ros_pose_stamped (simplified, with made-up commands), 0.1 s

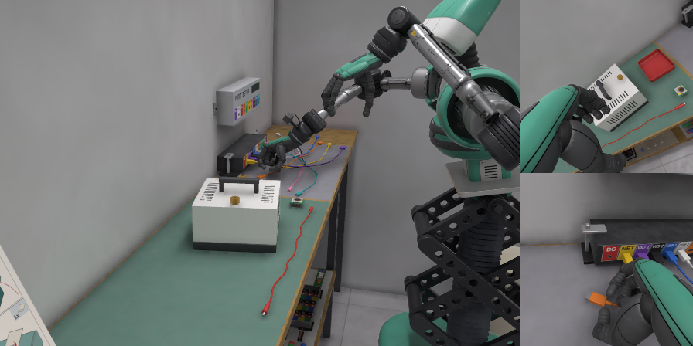R 628 -57 23, 26 38 -89, 82 -57 0, 8, tips 17 31 106, 18 64 108, 6 43 74, -10 40 66, -22 39 60. L 373 332 307, 0 0 -100, -100 0 0, 61, tips 15 -9 125, 21 -85 126, 4 -85 125, -12 -86 122, -27 -87 110. Base. Camera 352 1554 538, 17 -94 -30, -98 -19 1
right_pose: {position: {x: 0.6284, y: -0.0570, z: 0.0228}, orientation: {x: -0.861, y: -0.450, z: -0.207, w: 0.111}}
right_gripper: {position: 0.0079}
right_thumb: {thumb_x: 0.0173, thumb_y: 0.0305, thumb_z: 0.1062}
right_index: {index_x: 0.0177, index_y: 0.0635, index_z: 0.1079}
right_middle: {middle_x: 0.0062, middle_y: 0.0434, middle_z: 0.0741}
right_ring: {ring_x: -0.0098, ring_y: 0.0402, ring_z: 0.0659}
right_little: {little_x: -0.0216, little_y: 0.0390, little_z: 0.0596}
left_pose: {position: {x: 0.3731, y: 0.3318, z: 0.3075}, orientation: {x: 0.707, y: -0.707, z: 0.000, w: 0.000}}
left_gripper: {position: 0.0606}
left_thumb: {thumb_x: 0.0153, thumb_y: -0.0092, thumb_z: 0.1245}
left_index: {index_x: 0.0209, index_y: -0.0850, index_z: 0.1256}
left_middle: {middle_x: 0.0041, middle_y: -0.0847, middle_z: 0.1253}
left_ring: {ring_x: -0.0124, ring_y: -0.0856, ring_z: 0.1216}
left_little: {little_x: -0.0270, little_y: -0.0871, little_z: 0.1095}
base: {forward: 0.0000, left: 0.0000, turn_left: 0.000}

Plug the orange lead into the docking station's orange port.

right_pose: {position: {x: 0.6338, y: -0.0692, z: 0.0093}, orientation: {x: -0.861, y: -0.454, z: -0.201, w: 0.109}}
right_gripper: {position: 0.0047}
right_thumb: {thumb_x: 0.0183, thumb_y: 0.0335, thumb_z: 0.1052}
right_index: {index_x: 0.0188, index_y: 0.0595, index_z: 0.1059}
right_middle: {middle_x: 0.0062, middle_y: 0.0434, middle_z: 0.0731}
right_ring: {ring_x: -0.0098, ring_y: 0.0402, ring_z: 0.0649}
right_little: {little_x: -0.0213, little_y: 0.0395, little_z: 0.0596}
left_pose: {position: {x: 0.3732, y: 0.3317, z: 0.3075}, orientation: {x: 0.707, y: -0.707, z: 0.000, w: 0.000}}
left_gripper: {position: 0.0607}
left_thumb: {thumb_x: 0.0154, thumb_y: -0.0089, thumb_z: 0.1245}
left_index: {index_x: 0.0209, index_y: -0.0844, index_z: 0.1256}
left_middle: {middle_x: 0.0041, middle_y: -0.0844, middle_z: 0.1253}
left_ring: {ring_x: -0.0124, ring_y: -0.0858, ring_z: 0.1216}
left_little: {little_x: -0.0270, little_y: -0.0872, little_z: 0.1095}
base: {forward: -0.0001, left: -0.0002, turn_left: 0.000}
